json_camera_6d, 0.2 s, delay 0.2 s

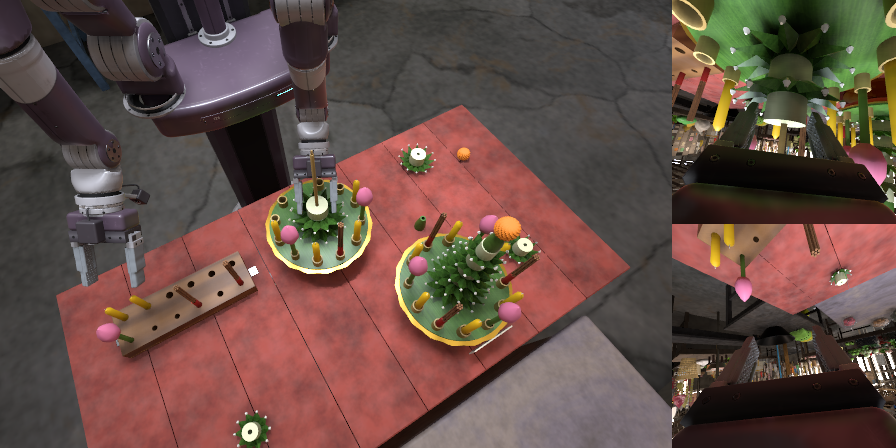R -397 96 621, -1 97 26, 100 2 -2, 76. L -45 -39 824, 3 97 26, 100 -4 0, 69. Base. Camera 1662, 0 -47 -89
{"right": {"position": [-0.397, 0.096, 0.621], "rotation": [0.023, -0.257, 0.966, 1.000, 0.020, -0.019], "gripper": 0.076}, "left": {"position": [-0.045, -0.039, 0.824], "rotation": [-0.010, -0.256, 0.967, 0.999, -0.036, 0.001], "gripper": 0.069}, "base": [0.000, 0.000, 0.000]}

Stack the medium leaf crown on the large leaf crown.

{"right": {"position": [-0.397, 0.097, 0.621], "rotation": [0.023, -0.257, 0.966, 1.000, 0.020, -0.018], "gripper": 0.076}, "left": {"position": [-0.045, -0.048, 0.819], "rotation": [-0.009, -0.259, 0.966, 0.999, -0.037, 0.000], "gripper": 0.070}, "base": [0.000, 0.000, 0.000]}
